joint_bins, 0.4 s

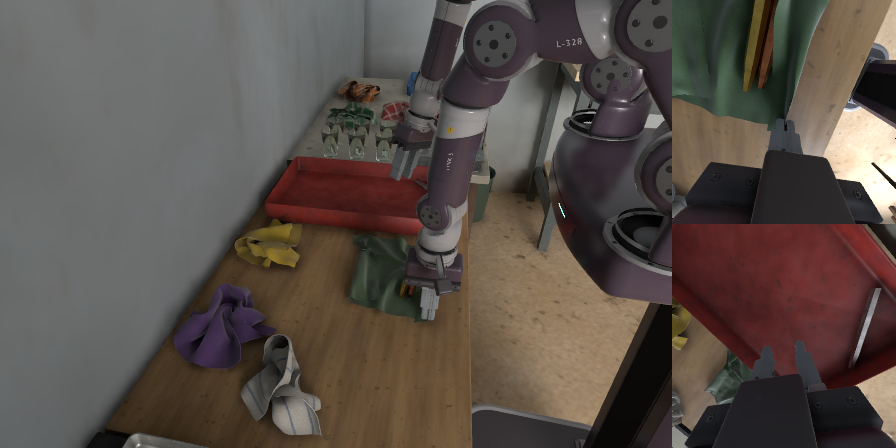R joints 25 58 -12 123 81 12 -70, 439 -315 886, 23 12 -97, -54 -81 -22, 32. L joints -24 27 65 82 0 5 -63, 328 67 803, 0 0 -100, -100 -4 0, 2. Torso joints 769. Base. Camera 319 734 1419, 22 -81 -55, -97 -26 -2

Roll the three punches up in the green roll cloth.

149 131 128 118 4 134 251 86 128 128 128 128 128 128 128 0 128 128 128 128
